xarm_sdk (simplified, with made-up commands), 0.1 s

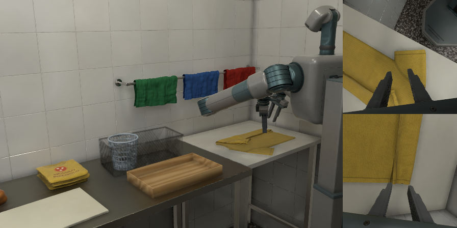R 773 -222 106, 33 11 -94, 89 30 35, 40. L 470 30 140, 17 -20 -96, -79 55 -26, 40. Base. Camera -1190 1127 710, 93 -29 -24, -30 -95 -2
right.set_servo_cartesian([773.2, -221.7, 106.4, 159.8, 0.0, 108.6])
right.set_gripper_position(263)
left.set_servo_cartesian([469.6, 29.9, 140.3, -165.1, -3.7, -125.7])
left.set_gripper_position(264)
base.move(0.0, 0.0, 0.0)

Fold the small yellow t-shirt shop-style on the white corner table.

right.set_servo_cartesian([765.9, -224.5, 106.1, 160.6, 0.0, 108.6])
left.set_servo_cartesian([466.4, 29.4, 140.4, -165.6, -3.8, -122.6])
